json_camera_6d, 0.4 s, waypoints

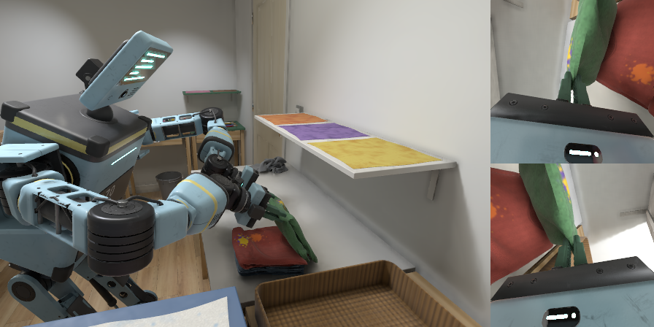R 101 151 802, 84 38 39, 48 -85 -22, 7. L 81 113 922, 87 47 12, -49 85 21, 6. Base. Camera 598, -1 -95 -33
{"right": {"position": [0.101, 0.151, 0.802], "rotation": [-0.246, -0.375, 0.894, 0.483, -0.847, -0.222], "gripper": 0.007}, "left": {"position": [0.081, 0.113, 0.922], "rotation": [0.006, 0.246, -0.969, -0.486, 0.848, 0.213], "gripper": 0.006}, "base": [0.000, 0.000, 0.000]}

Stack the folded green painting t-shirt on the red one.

{"right": {"position": [0.026, 0.217, 0.814], "rotation": [-0.242, -0.387, 0.890, 0.563, -0.803, -0.197], "gripper": 0.006}, "left": {"position": [0.005, 0.177, 0.934], "rotation": [0.015, 0.240, -0.971, -0.569, 0.800, 0.190], "gripper": 0.005}, "base": [0.000, 0.000, 0.000]}
